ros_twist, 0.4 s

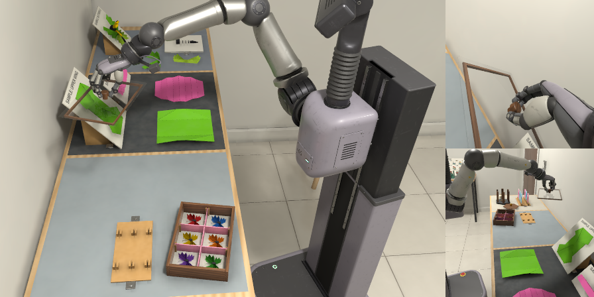R 612 -269 317, 29 0 -96, 96 0 29, 17, tips 13 24 104, 20 53 105, 5 54 105, -8 35 49. Base. Camera 714 833 982, -30 -72 -62, -93 36 3

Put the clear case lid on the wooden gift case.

twist: {linear: {x: -0.001, y: 0.003, z: 0.001}, angular: {x: 0.00, y: 0.00, z: 0.00}}
gripper: {position: 0.002}
thumb: {thumb_x: 0.000, thumb_y: 0.000, thumb_z: 0.000}
index: {index_x: 0.000, index_y: 0.000, index_z: 0.000}
middle: {middle_x: 0.000, middle_y: 0.000, middle_z: 0.000}
ring: {ring_x: 0.000, ring_y: 0.000, ring_z: 0.000}
cmd_vel: {linear: {x: -0.070, y: 0.152}, angular: {z: 0.000}}
